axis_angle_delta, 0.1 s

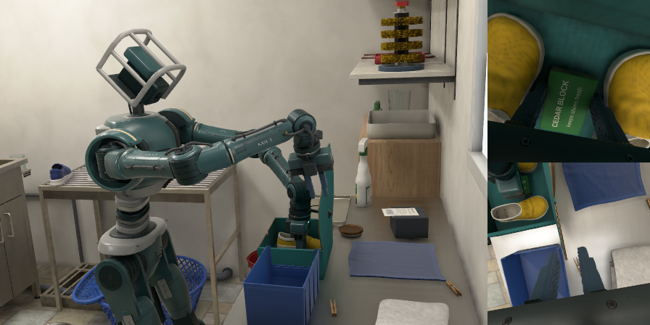R 627 -190 1165, 16 25 -95, 99 1 17, 25. L 542 4 900, 0 1 -100, -1 -100 -1, 55. Base. Camera 805 -1575 1598, -26 94 -24, 97 25 -6

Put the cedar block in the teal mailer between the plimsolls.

right position: 0.0 0.0 0.0
left rotation: -0.03 0.11 0.99 0.2; gripper: 6.9
